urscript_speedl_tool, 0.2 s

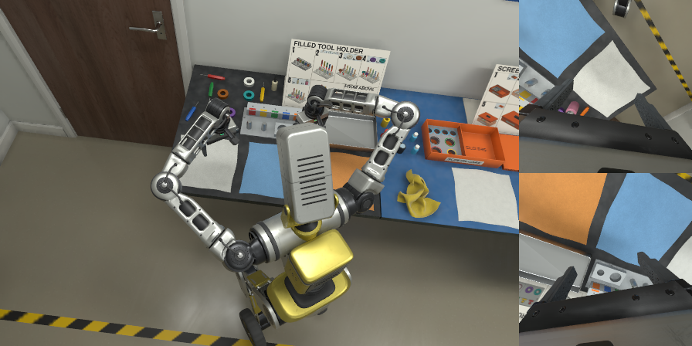R 258 1205 875, 0 100 0, -88 0 -48, 110. L -74 1176 777, 0 100 0, -88 0 -48, 110. Base. Camera 1387, 5 87 49, 100 -6 0

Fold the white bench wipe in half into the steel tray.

speedl(in_tool([0.007, 0.003, -0.005, 0.00, 0.00, 0.00]), a=5) # right
rq_move(93) # right
speedl(in_tool([-0.007, 0.009, 0.005, 0.00, 0.00, -0.04]), a=5) # left
rq_move(93) # left
set_base([0.000, 0.000, 0.00])
